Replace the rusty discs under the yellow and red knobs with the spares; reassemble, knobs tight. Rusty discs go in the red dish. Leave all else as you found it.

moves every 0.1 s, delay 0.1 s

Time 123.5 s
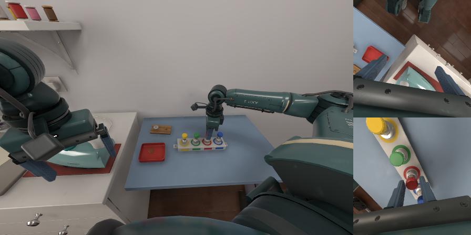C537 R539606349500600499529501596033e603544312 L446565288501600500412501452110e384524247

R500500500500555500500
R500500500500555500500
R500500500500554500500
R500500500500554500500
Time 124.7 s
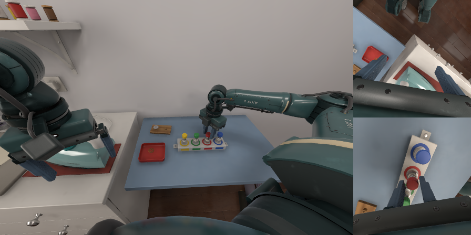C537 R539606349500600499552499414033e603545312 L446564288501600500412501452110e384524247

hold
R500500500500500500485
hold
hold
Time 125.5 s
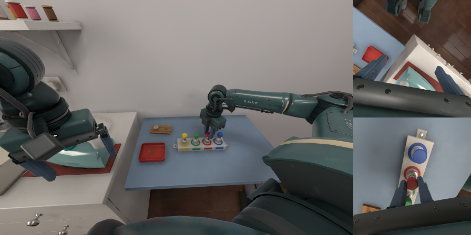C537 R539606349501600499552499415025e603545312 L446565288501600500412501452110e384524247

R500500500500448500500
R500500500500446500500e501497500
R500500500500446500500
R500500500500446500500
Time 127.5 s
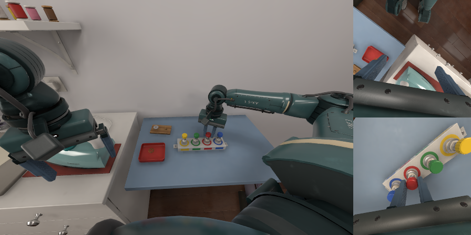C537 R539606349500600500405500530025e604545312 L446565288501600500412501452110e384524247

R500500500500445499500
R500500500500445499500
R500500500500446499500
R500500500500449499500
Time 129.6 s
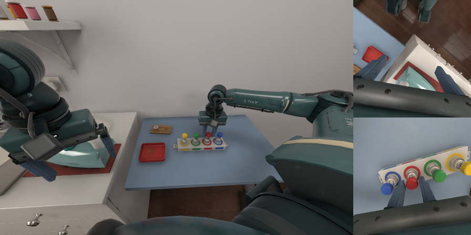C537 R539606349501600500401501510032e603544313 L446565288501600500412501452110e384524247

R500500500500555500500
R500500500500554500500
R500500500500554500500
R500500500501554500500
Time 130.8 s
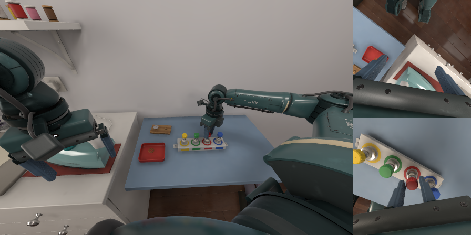C537 R539606349500600499577500564032e603544312 L446565288501600500412501452110e384524247

R500500500500555500500
R500500500500555500500
R500500500500554500500e500497501
R500500500500554499500
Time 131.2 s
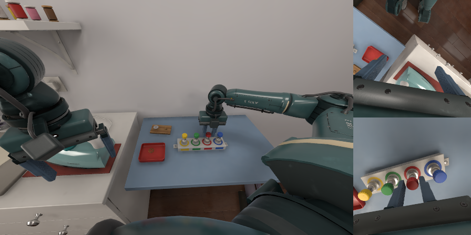C537 R539606349500600499600500490032e603545312 L446565288501600500412501452110e384524247

R500500500500554500500
R500501500500554500500
R500500500500551500500
R500499500500533500500
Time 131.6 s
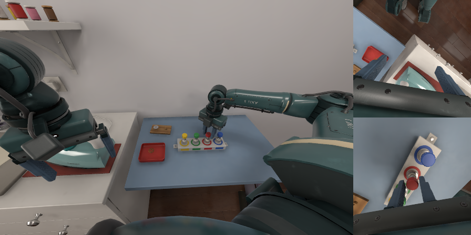C537 R539606349500600499564499423032e603544312 L446565288501600500412501452110e384524247

R500500500500513500500
hold
R500500500500500500485
hold
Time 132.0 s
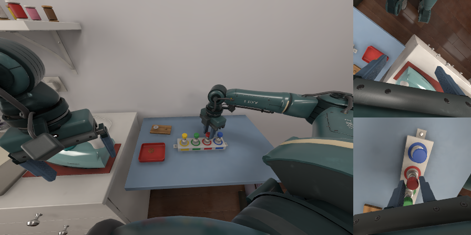C537 R539606349500600499547499412032e603545312 L446565288501600500412501452110e384524247

hold
hold
R500500500500496500500
R500500500500478500500
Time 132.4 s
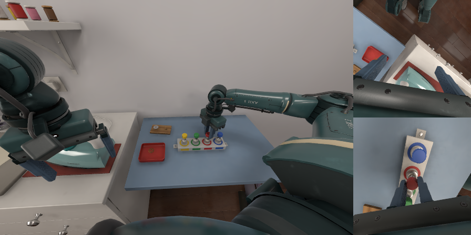C537 R539606349500600499548499412025e603545312 L446565288501600500412501452110e384524247

R500500500500458500490
R500500500500448500500
R500500500500446500500
R500500500500446500500e500497501
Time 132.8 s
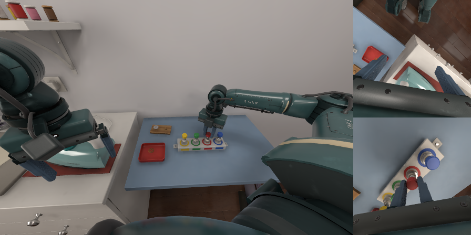C537 R539606349501600499588499453025e603545312 L446565288501600500412501452110e384524247

R500500500500445500500
R500500500500445500500
R500500500500446500500
R500500500500446500500
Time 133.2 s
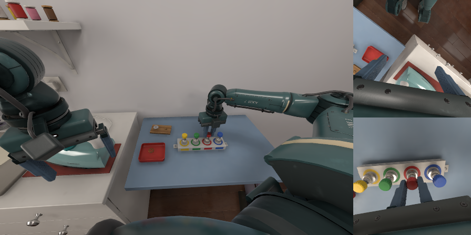C537 R539606349500600499596500530025e603544312 L446564288501600500412501452110e384524247

R500500500500446500500
R500500500500445500500
R500500500500445500500
R500500500500446500500e499498501
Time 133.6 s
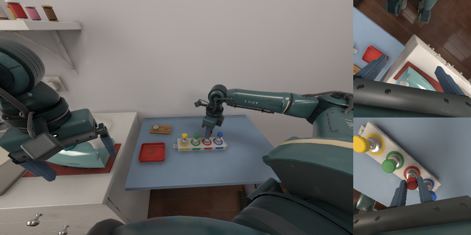C537 R539606349500600500547500588025e604545312 L446564288501600500412501452110e384524247

R500500500500446500500
R500500500500446500500
R500500500500446500500
R500500500500445499500
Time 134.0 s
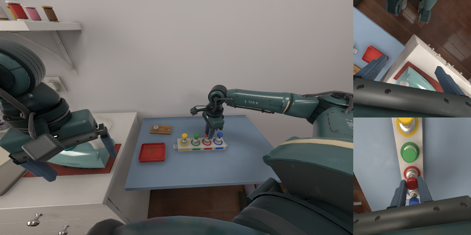C537 R539606349500600500471500596025e604545312 L446565288501600500412501452110e384524247

R500500500500445499500
R500500500500446500500
R500500500500446500500e500497501
R500500500500445499500
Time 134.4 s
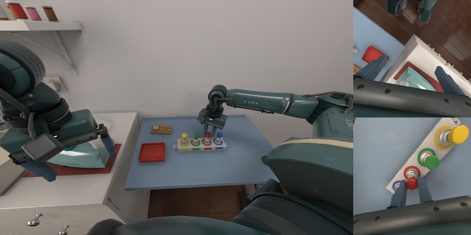C537 R539606349500600500412500548025e604545312 L446565288501600500412501452110e384524247

R500500500500445499500
R500500500500446500500
R500500500500446499500
R500500500500445499500
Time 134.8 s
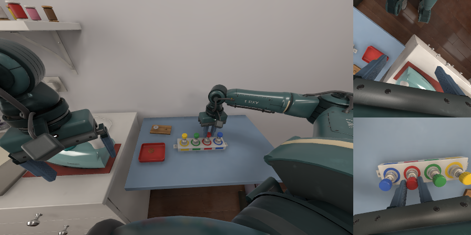C537 R539606349500600499404500472025e604544312 L446565288501600500412501452110e384524247

R500500500500449499500
R500500500500467499500
hold
hold
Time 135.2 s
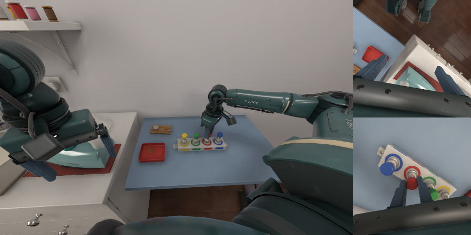C537 R539606349500600499436500423025e604545312 L446565288501600500412501452110e384524247

hold
R500500500500500500510
R500500500500500500507
hold
hold
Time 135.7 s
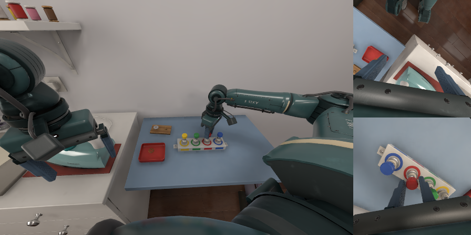C537 R539606349500600499436499423032e604545312 L446565288501600500412501452110e384524247

R500500500500512499500
R500500500500533499500
R500500500500549500500e500497501
R500500501500555500500
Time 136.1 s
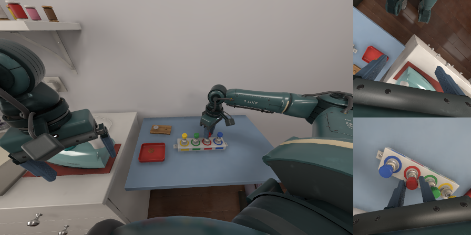C537 R539606349501600499421500438032e603545313 L446565288501600500412501452110e384524247

R500500501500555500500
R500500500500555500500
R500500499501555500500
R500500500501555500500
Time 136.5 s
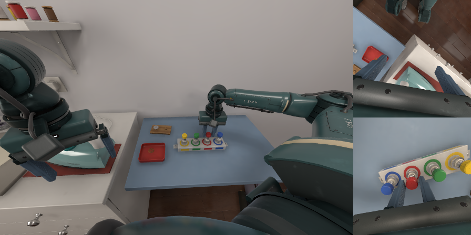C537 R539606349501600499401501512032e603544313 L446565288501600500412501452110e384524247

R500500500500556500500
R500500500500556500500
R500500500500555500500
R499500500501555501500e501497500
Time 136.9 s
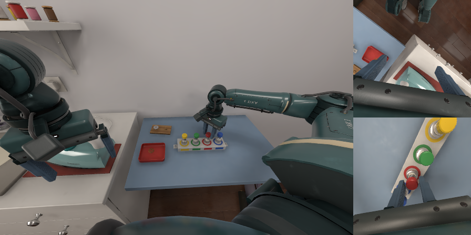C537 R539606349501600499440501580032e603545313 L446565288501600500412501452110e384524247

R500500500501555500500
R500499500500555500500
R500500500500556500500
R500501500500556500500
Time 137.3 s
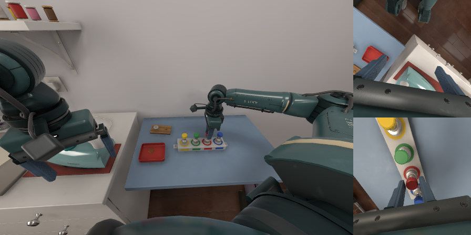C537 R539606349501600499514501599032e603544313 L446565288501600500412501452110e384524247

R500500500500555500500
R500500500500555500500
R500500500501555500500
R500500500501555500500e501497500
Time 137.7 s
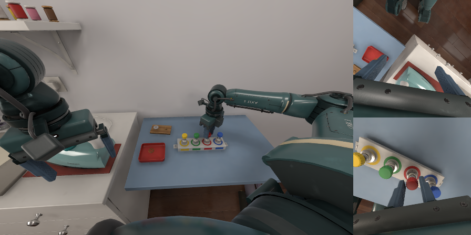C537 R539606349501600499581500559032e603545312 L446565288501600500412501452110e384524247

R500500500500555500500
R500500500500556500500
R500500500500556500500
R500500500500555500500
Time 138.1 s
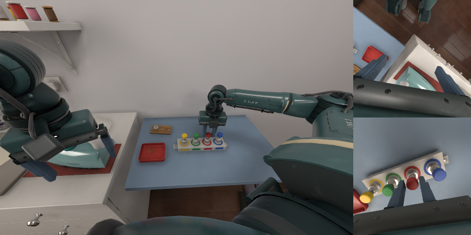C537 R540604349501600499598499483032e605543312 L447563289501600500412501453110e385522248

R500500500500555500500
R500500500500555500500
R500500500500555500500
R500500500500555500500
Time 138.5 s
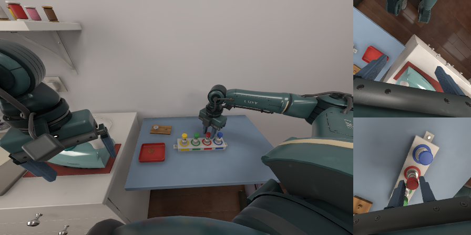C537 R540604349501600499556499417032e605543312 L447563289501600500412501453110e385522248

R500500500500544500500e500497501
R500500500500523500500
hold
hold
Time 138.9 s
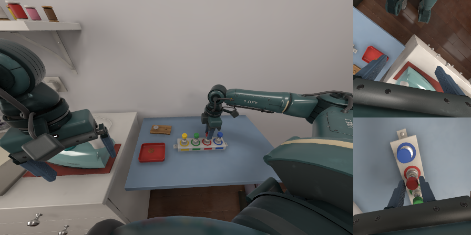C537 R539606349500600499501499400032e603544313 L446565288501600500412501452110e384524247

R500500500500499500486
hold
hold
hold
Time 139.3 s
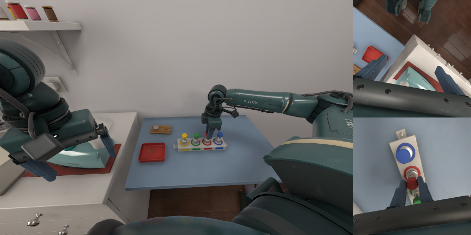C537 R539606349501600499501499400025e603544312 L446565288501600500412501452110e384524247

R500500500500489500500
R500499500500468500491
R500499500500452500500
R500499500500446500500
